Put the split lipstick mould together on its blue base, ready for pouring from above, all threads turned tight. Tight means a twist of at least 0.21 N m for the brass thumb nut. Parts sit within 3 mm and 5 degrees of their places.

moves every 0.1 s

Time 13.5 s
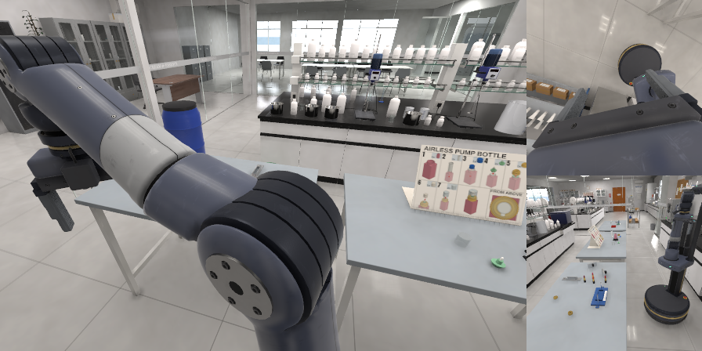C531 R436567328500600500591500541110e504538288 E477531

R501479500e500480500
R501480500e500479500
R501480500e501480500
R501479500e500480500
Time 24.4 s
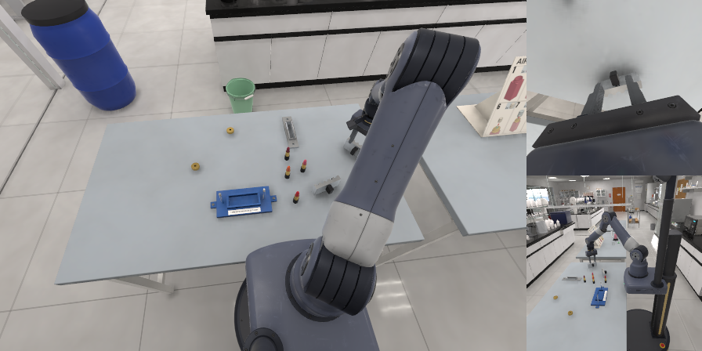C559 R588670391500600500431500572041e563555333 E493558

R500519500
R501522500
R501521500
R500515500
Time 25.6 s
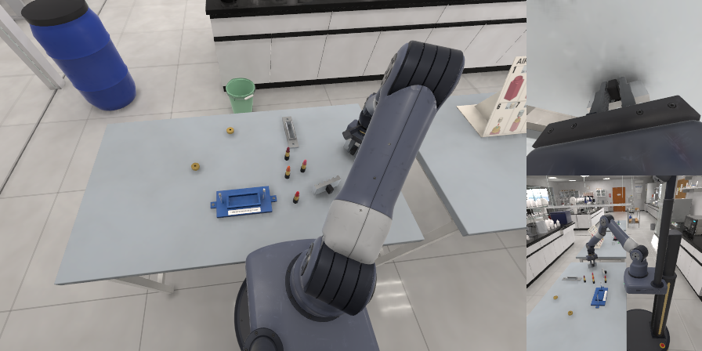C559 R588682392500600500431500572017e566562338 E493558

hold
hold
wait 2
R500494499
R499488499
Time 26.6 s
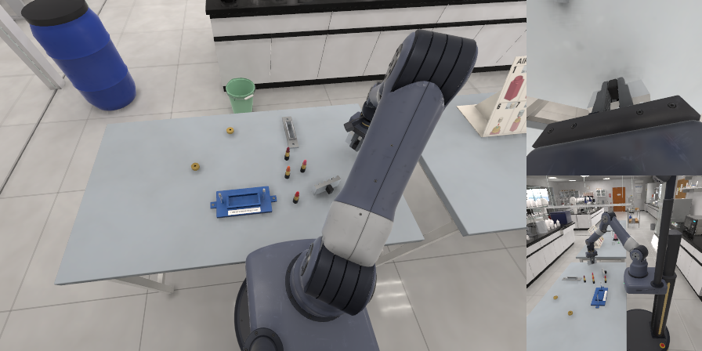C559 R586671390500600500435500576016e562554332 E493558

R466477476500522500500
R457483470500528500500
R451488467500531500500
R449490468500533500500
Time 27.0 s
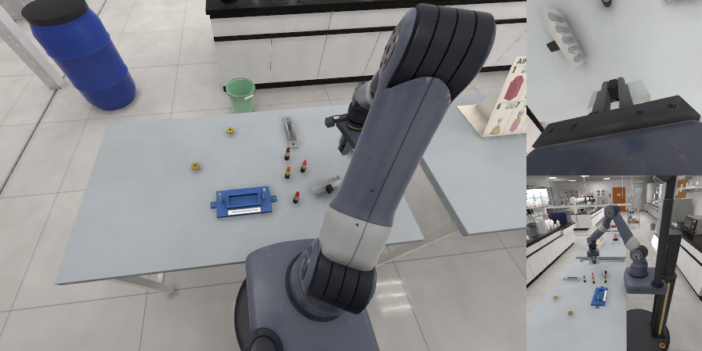C559 R568663377500600500470500595016e552542322 E493558

R446491469500534500500
R446492472500533500500
R444492473500535500500
R444493476500534500500
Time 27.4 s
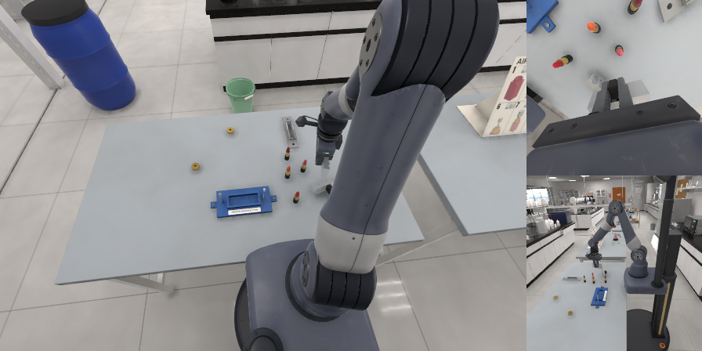C559 R544659364500600500522500598016e540535311 E493558

R443493478500534500500
R442493479500534501500
R442494481500534501500
R441495483500535501500
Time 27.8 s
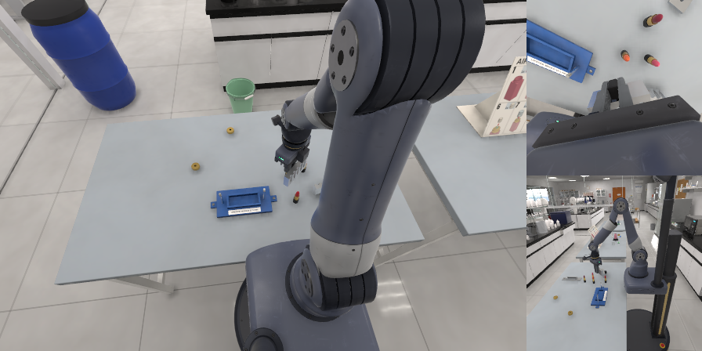C559 R519657355500600500567499574016e530532304 E493558

R440495486500534501500
R440496488500533500500
R444501491500531500500
R452508493500527501500
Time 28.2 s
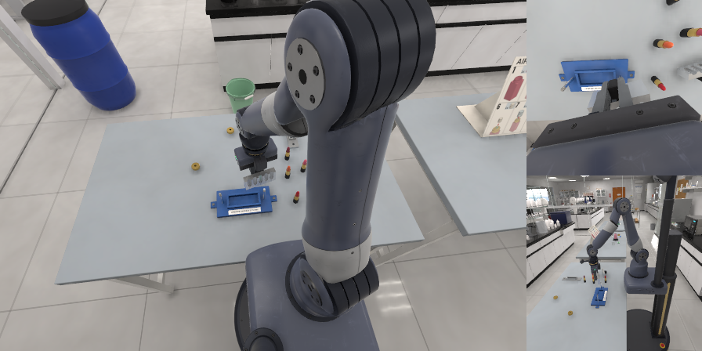C559 R493656349501600500595499532016e520532302 E493558

R466517496500518501500
R478524498500511501500
R490528500500505501500
R498528500
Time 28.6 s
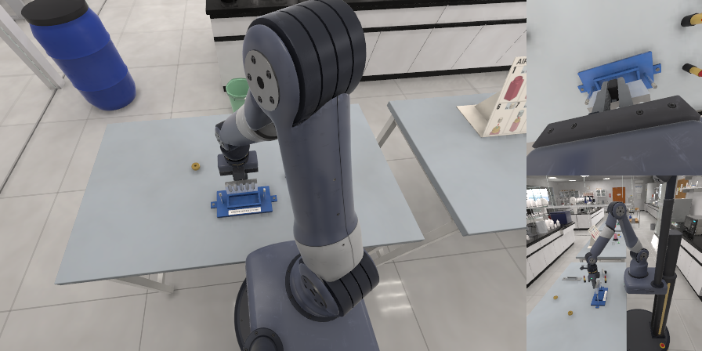C559 R483666347500600500599500513016e511537308 E493558

R501520500
R501512500
hold
R501500499
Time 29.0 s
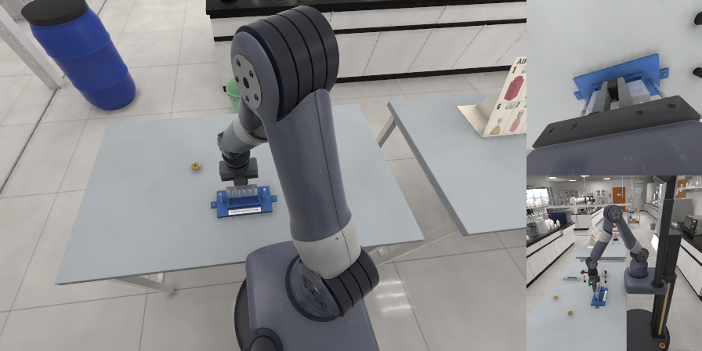C559 R483673347500600500599500513016e508541313 E493558

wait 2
R501499500
hold
R501499500499501500500
hold
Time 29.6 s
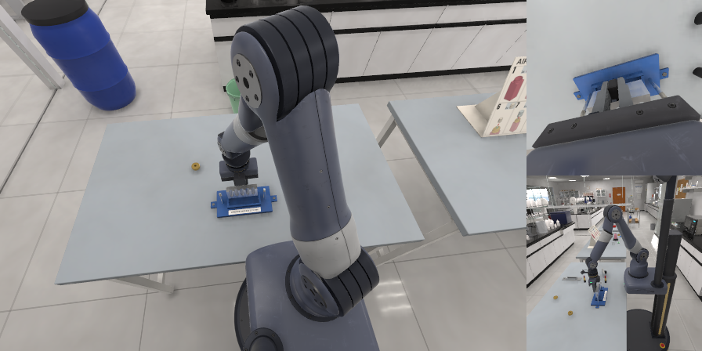C559 R483673347500600500599500513016e508541313 E493558

R501499499500500500500
hold
hold
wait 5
R502499500
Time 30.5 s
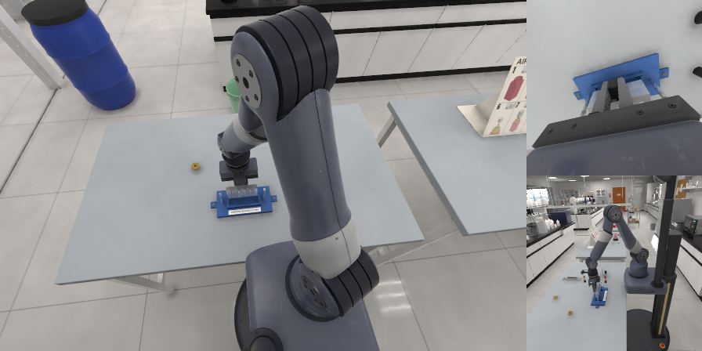C559 R483673347500600500599500513016e508541313 E493558

hold
hold
hold
R501500499
R502501499
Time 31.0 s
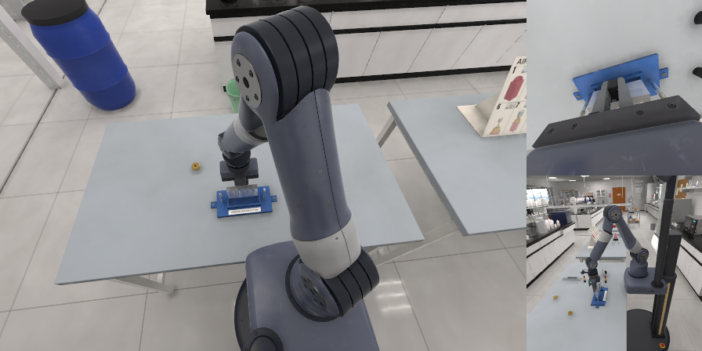C559 R483673347500600500599500513016e508541313 E493558

R502504499
R502506499
R502509499
R502510500
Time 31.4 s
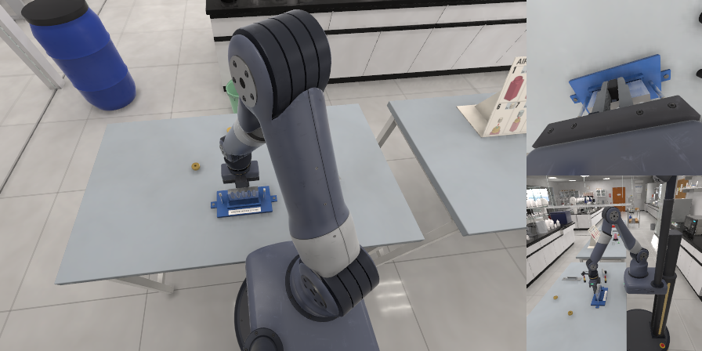C559 R483677347500600500599500513016e506543315 E493558

R501508500
R502508499
hold
hold
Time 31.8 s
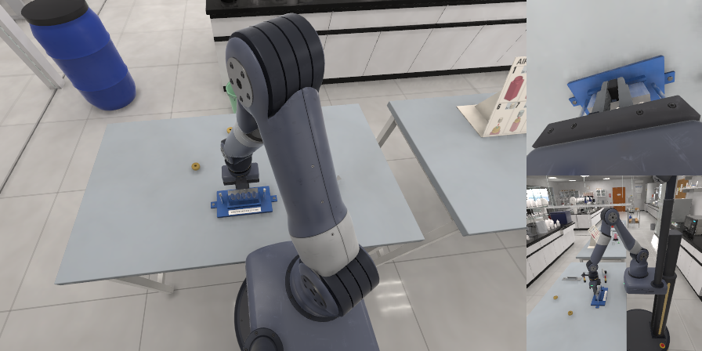C559 R483679347499600500599501512016e505544317 E493558

hold
R502500499500500500518
hold
R502500500
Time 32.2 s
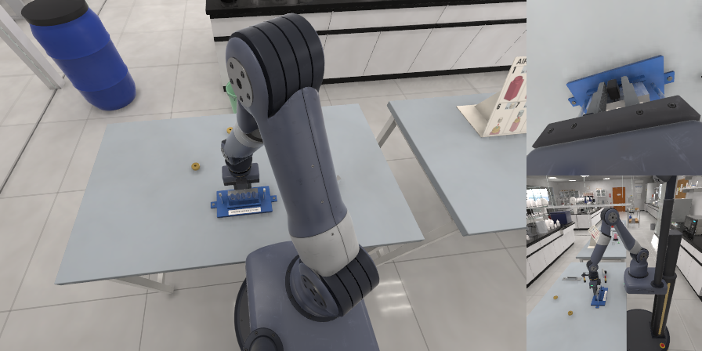C559 R484679347499600500599501512032e505544317 E493558

hold
hold
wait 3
R501495499
R501488499500500500508
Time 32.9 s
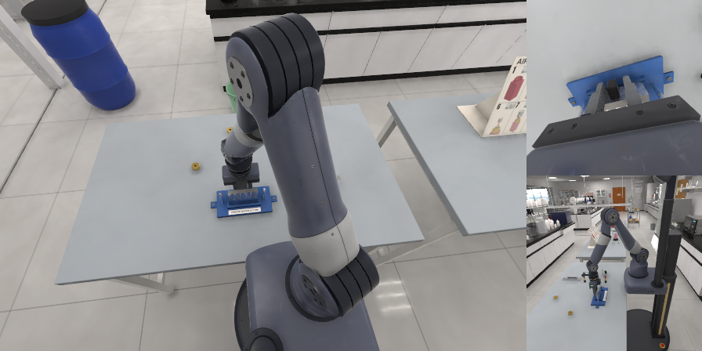C559 R484679347500600500599500513034e506544316 E493558

R501479500
R501471500
R506466500500499500500
R513466500
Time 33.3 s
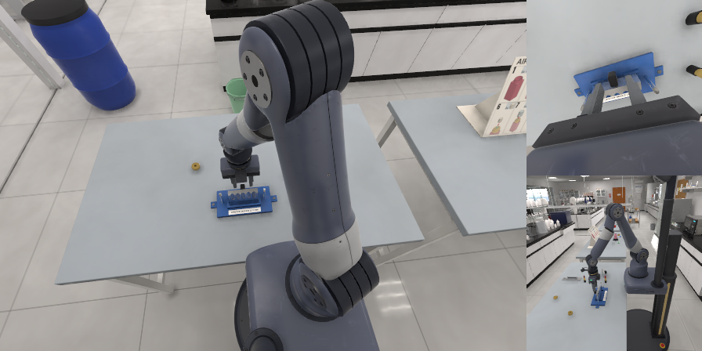C559 R485667347500600500599500513042e512537309 E493558

R525473499500498500500
R537480500500496500500
R548489500500494499500
R555497500500493499500
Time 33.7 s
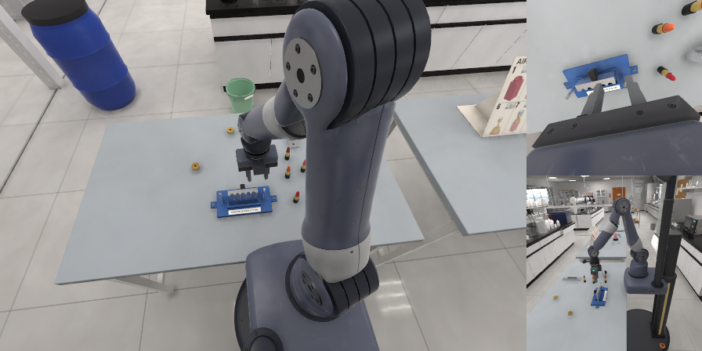C559 R499658347500600500598500519042e522532302 E493558

R560502500500493500500
R561505500500493500500
R560507500500493499500
R559508500500493499500
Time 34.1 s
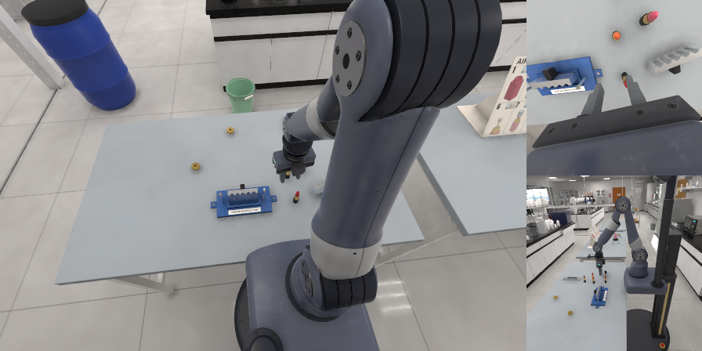C559 R525660348499600500596501529042e533531302 E493558

R559511500500494499500
R557513500500494499500
R552514501500494499500
R544513501500495499500
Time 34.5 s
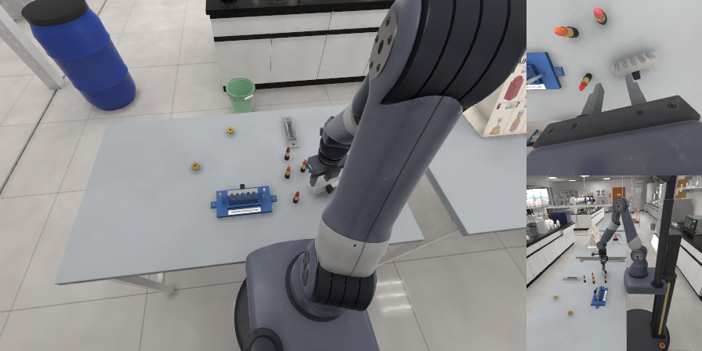C559 R549665349499600500592501538042e543533307 E493558

R532511500500496499500
R519507500
R508504500500499500500
R502501500
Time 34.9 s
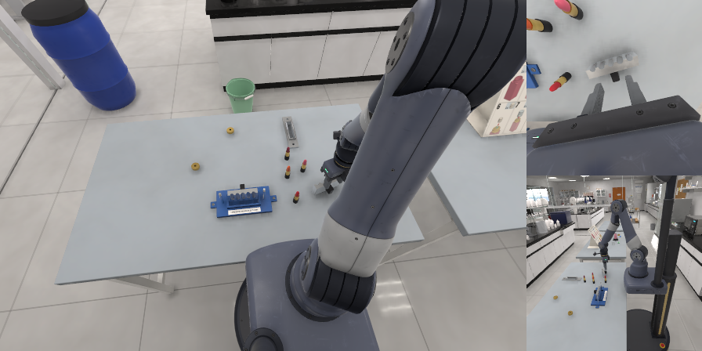C559 R559668349500600500591500542042e548535310 E493558

hold
hold
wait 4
R499500500
hold
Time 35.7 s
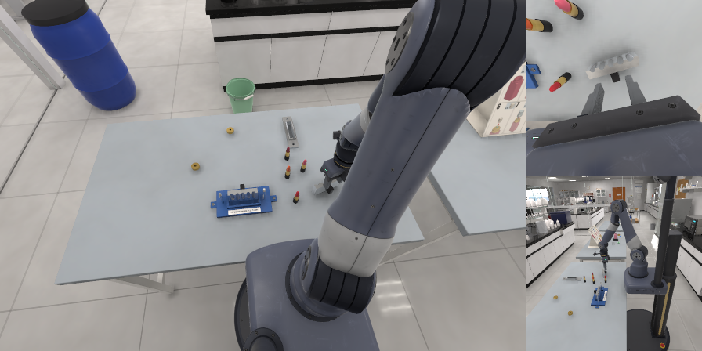C559 R559668349500600500591500542042e548535311 E493558

hold
hold
R501503499
R501508499
R501515500
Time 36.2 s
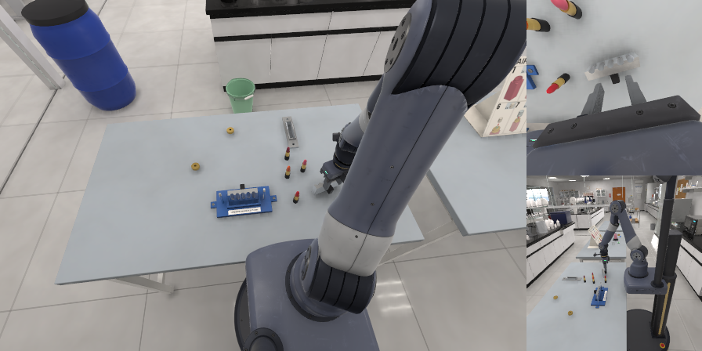C559 R559671349500600500591500542042e549536312 E493558

R500520500
R500523501
R501522500
R501517500
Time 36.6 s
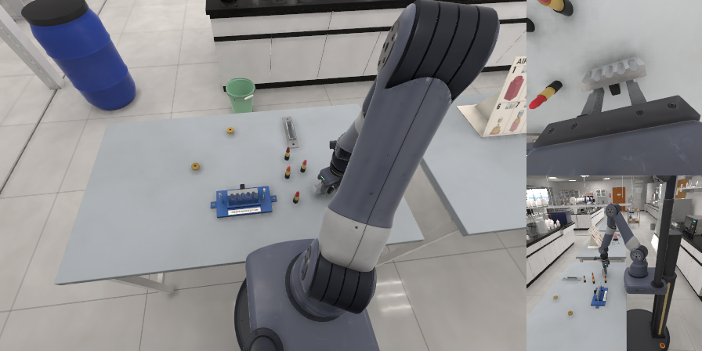C559 R559681349500600500591500542042e551542321 E493558

R500510500
R500504500
hold
hold
R500500499500500500460
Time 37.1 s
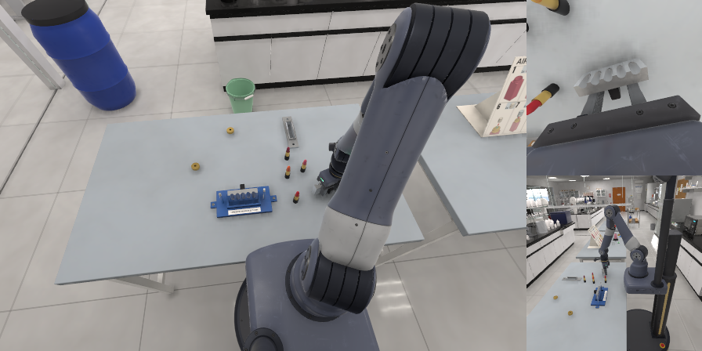C559 R559683349500600500591500542042e552544324 E493558

R500500499500500500460
R500500499500500500464
hold
hold
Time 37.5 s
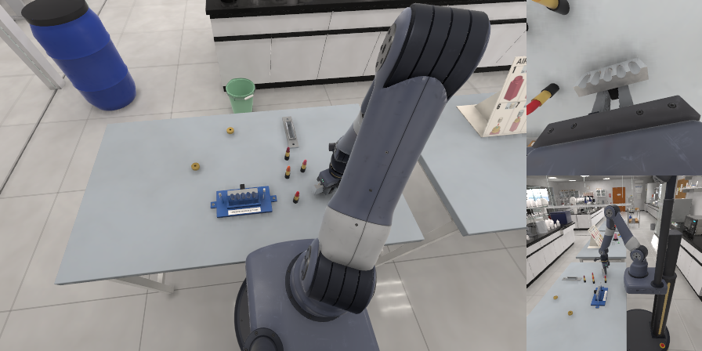C559 R559683349500600500591500542016e552544324 E493558

R500499500
hold
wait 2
R496495500501501500500
R490489502
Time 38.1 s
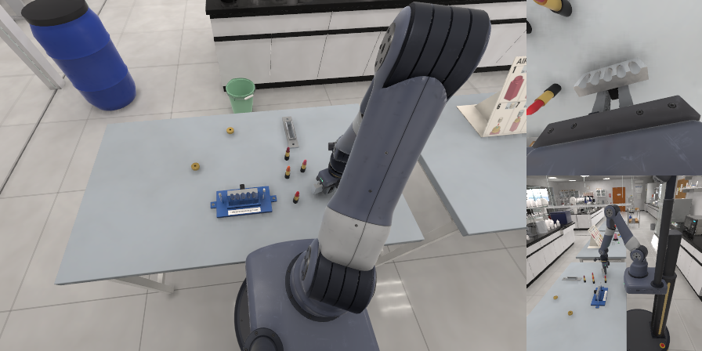C559 R558681349500600500591500541016e552543323 E493558

R480480504500502500500
R470474505500503500500
R462469505500504500500
R456467505500505500500
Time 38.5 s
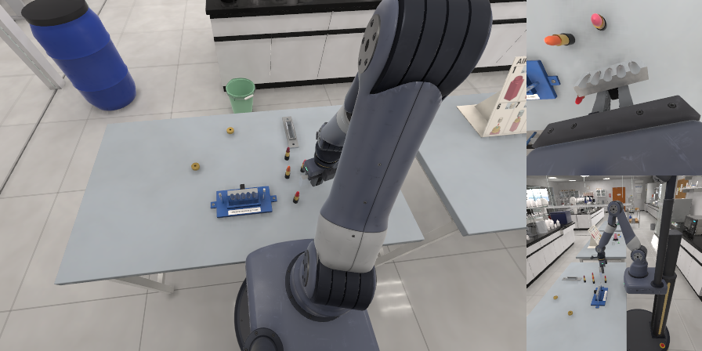C559 R544670351501600500593499536016e542537315 E493558

R451469503500506500500
R449473498500506501500
R448476494500506501500
R448479489500506501500
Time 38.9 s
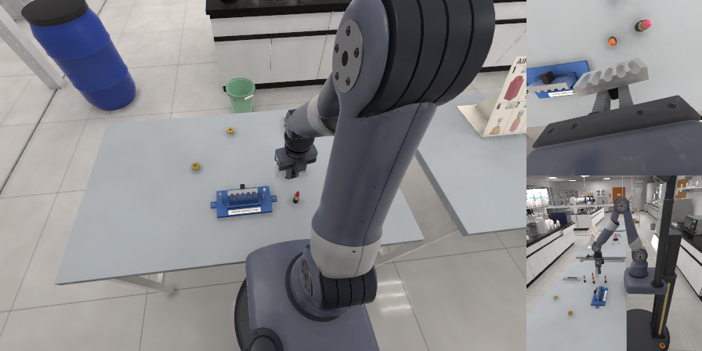C559 R521658350501600500596499528016e532531303 E493558

R447482484500506501500
R448485480500506501500
R449491475500506501500
R453498472500506501500
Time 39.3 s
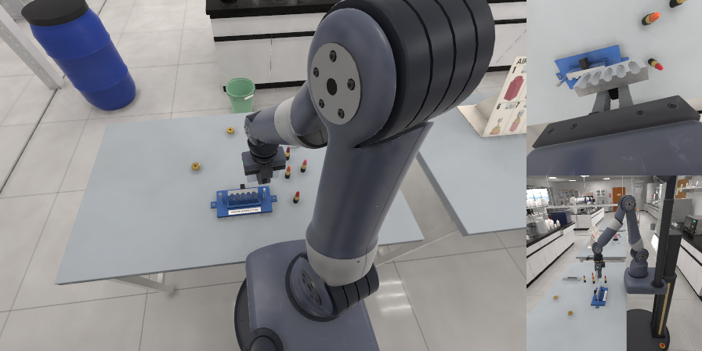C559 R499653340500600500598500519016e526529294 E493558

R459507472500506501500
R468516476500504501500
R478525483500503500500
R488530490
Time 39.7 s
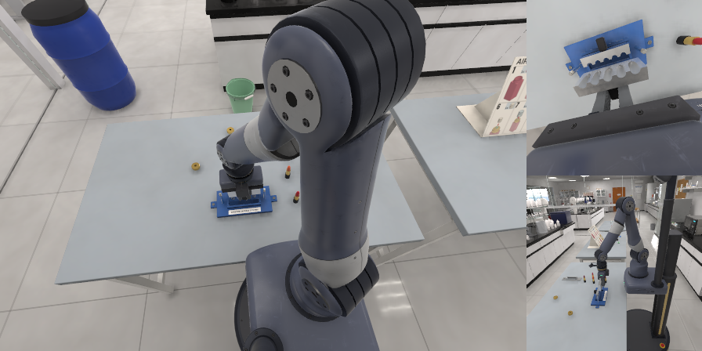C559 R486662331501600500599499513016e517531295 E493558

R495530495
R499527498500500501500
R501520500
R501512500
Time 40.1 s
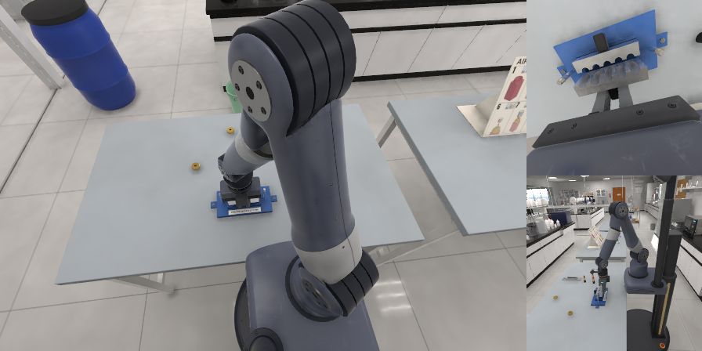C559 R486673330500600500599500513016e509536304 E493558

R501504500
hold
hold
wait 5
R502498500
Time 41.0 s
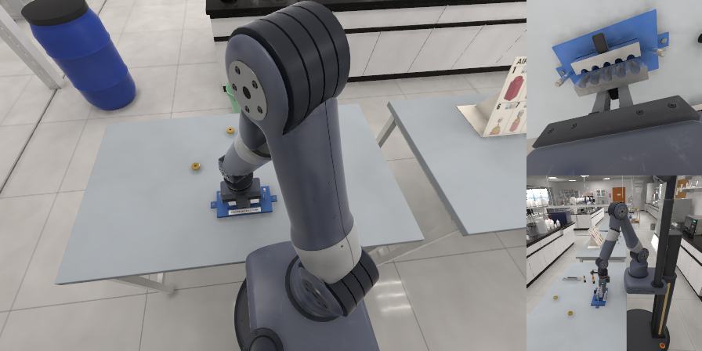C559 R486673330500600500599500513016e508537305 E493558

hold
hold
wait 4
R500501501
R500503502499500500500
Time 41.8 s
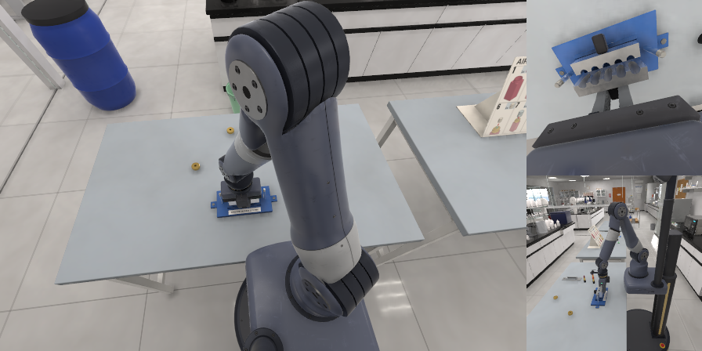C559 R486674330500600500599500513016e508537305 E493558

R500505503498500500500
R500507504
R500510503499500500500
R500511502
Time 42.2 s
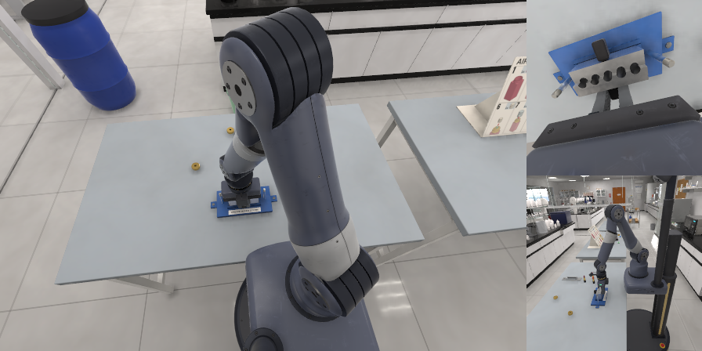C559 R485678332500600497599500513016e505540309 E493558

R500508501
R500505500
hold
R501502500
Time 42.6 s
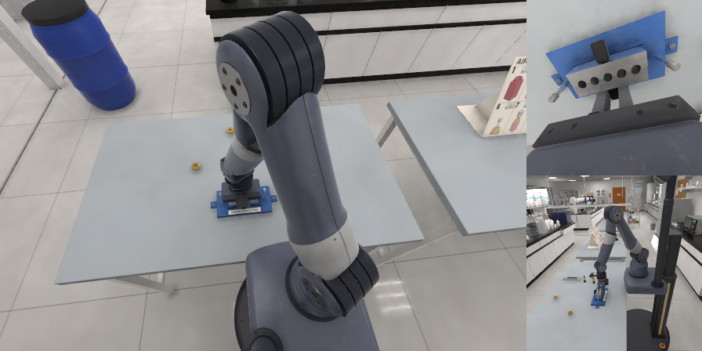C559 R485680332500600498599500513016e504541311 E493558

hold
hold
R501503500499500499518
hold
hold
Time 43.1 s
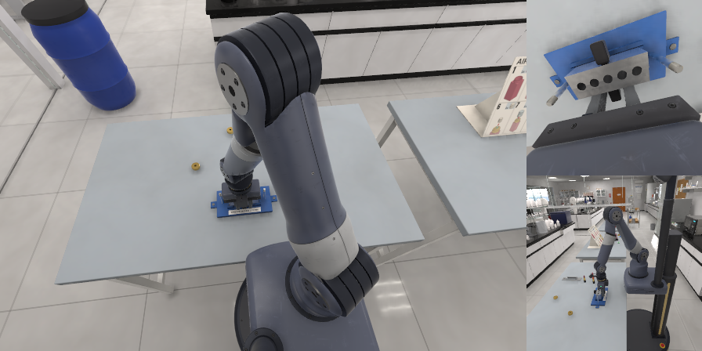C559 R485680332501600497599500513033e503542312 E493558

hold
hold
hold
R501494500
R501488500500500501532
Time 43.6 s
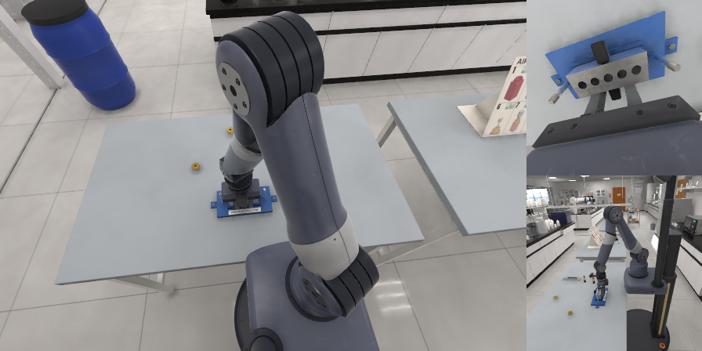C559 R485679332501600497599500513034e504542311 E493558

R501479500
R501472500500500500500
R503467504
R506465510
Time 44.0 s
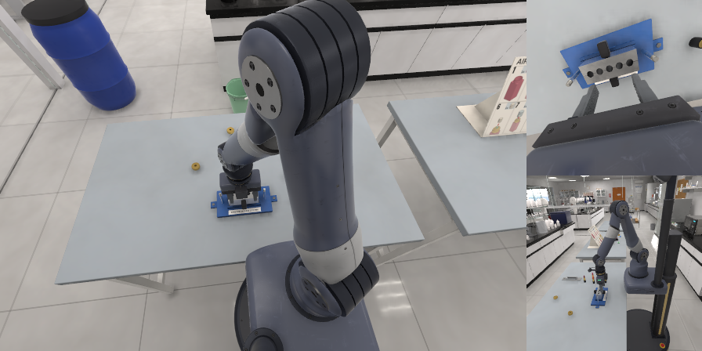C559 R486666333500600497599500513066e511535303 E493558

R512470521
R517476532
R522485542501500500500
R526492549
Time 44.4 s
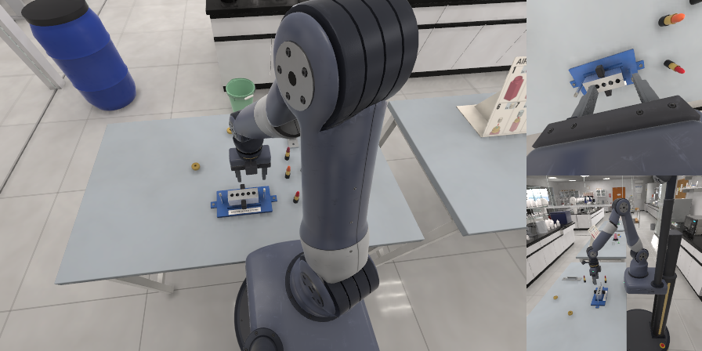C559 R493657349500600498599501513066e519533302 E493558

R527498552
R527502553
R527504552
R528506553
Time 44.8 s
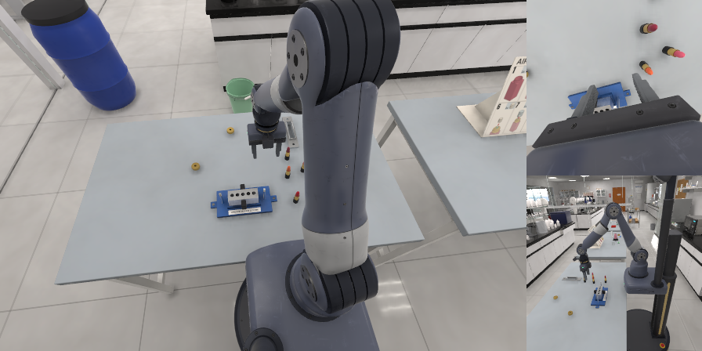C559 R505658372500600498599501513066e522538315 E493558

R528508553
R527509553502500500500
R526510552
R526512550
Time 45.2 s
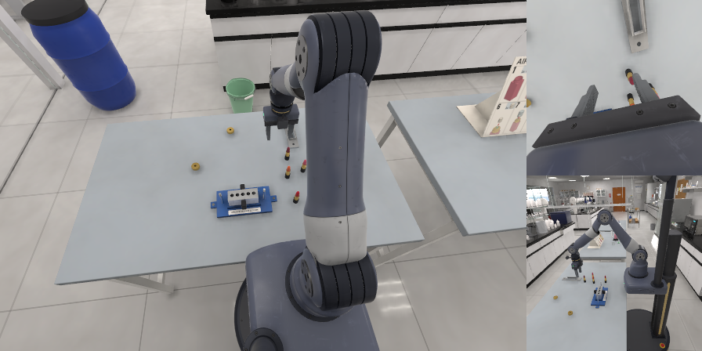C559 R516662396500600499599501513066e526548330 E493558

R526515551
R525517548
R522518542
R518517536
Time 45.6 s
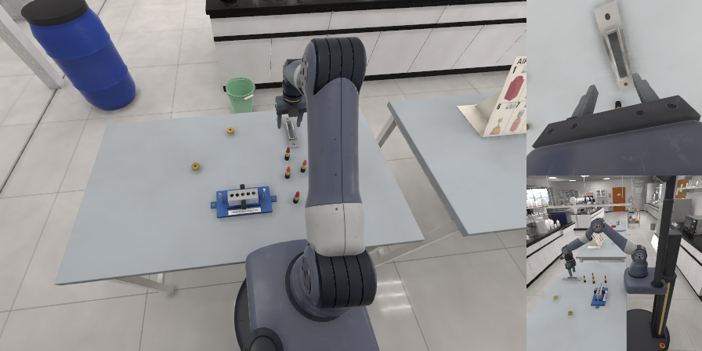C559 R526670416500600499599501513066e531563345 E493558

R513513526502500500500
R507508514
R504503506
hold
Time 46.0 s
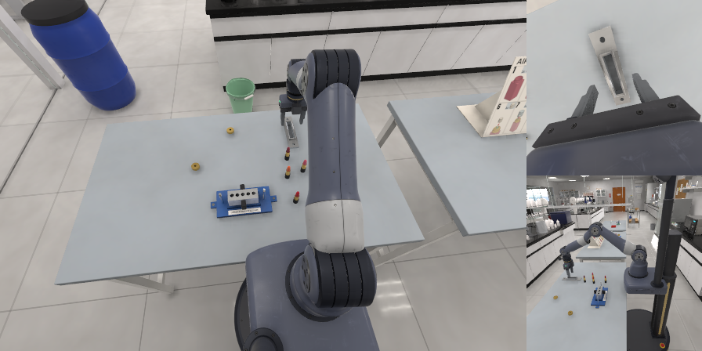C559 R529673422500600500599500513066e533571350 E493558

hold
hold
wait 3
R499499499
hold
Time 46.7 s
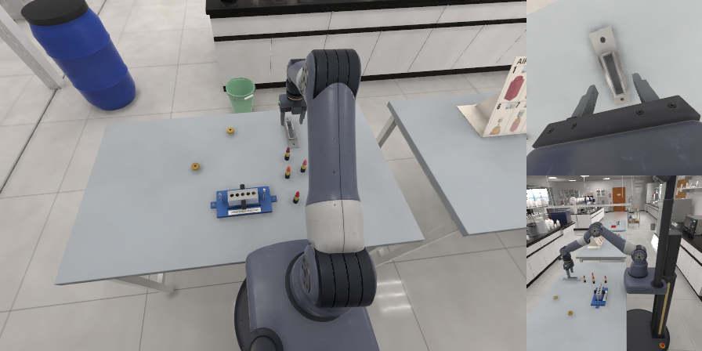C559 R528673422500600500599500513066e533570350 E493558

hold
hold
R501502499
R501507499
R500513499
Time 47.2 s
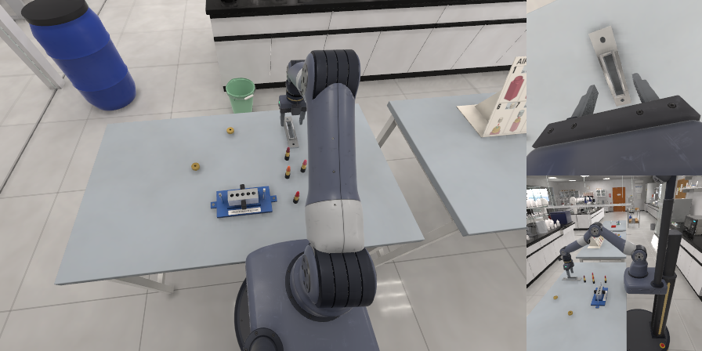C559 R529675422500600500599500513066e533571350 E493558

R500517499
R500520498
R500519499
R500515499
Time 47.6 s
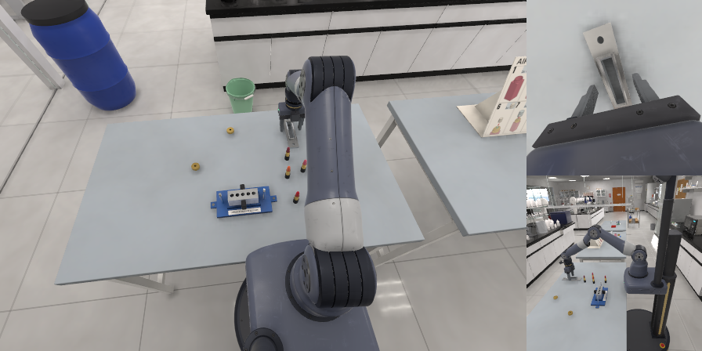C559 R528683422500600500599500513066e533576353 E493558

R500509499
R500503499
hold
R500499499500500500460
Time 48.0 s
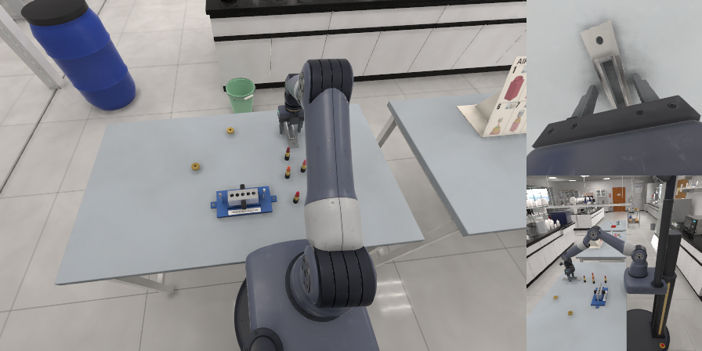C559 R528686422500600500599500513066e533577353 E493558

R500499499500500500460
R500499499500500500460
R501499499500500500460
R501499499500500500460
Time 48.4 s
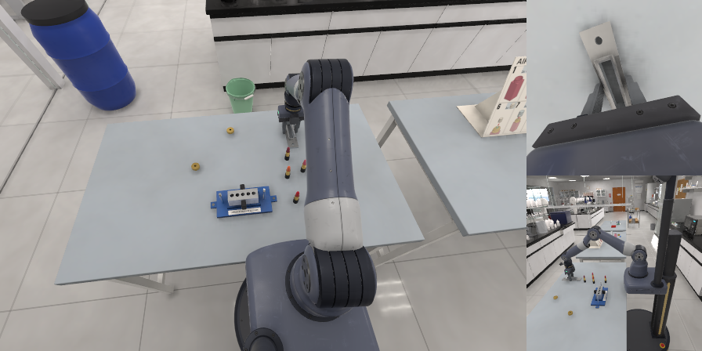C559 R528686422500600500599500513042e533577353 E493558

R500499499500500500490
R500499499500500500490
R500499499500500500490
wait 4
R501494500
R501488500
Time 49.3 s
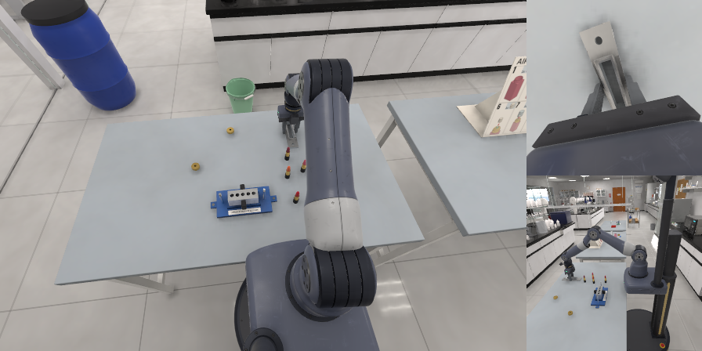C559 R528685422500600500599500513041e533577353 E493558

R501477499
R499468498
R494464496500498500500
R487465494500494500500
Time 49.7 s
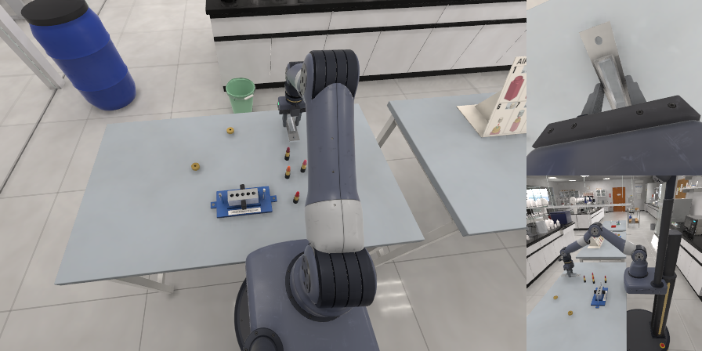C559 R527673421500600500599500514041e532570349 E493558

R475471488500489500500
R463478481500484500500
R455486475500480500500
R449491470500476500500
